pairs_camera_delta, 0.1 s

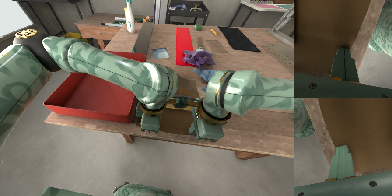R 162 116 356, 0 62 78, 14 -78 61, 0. L 15 98 370, 0 61 79, -15 78 -60, 0. Base. Head 8 52. Camera 365, 0 -62 -79

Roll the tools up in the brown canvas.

R: position x=+0 y=+5 z=-2 rotation rx=-0.3 ry=+0.0 rz=+0.0 | L: position x=-1 y=+6 z=-3 grip=+5 | base forward=+0 left=+0 turn_left=+0.0
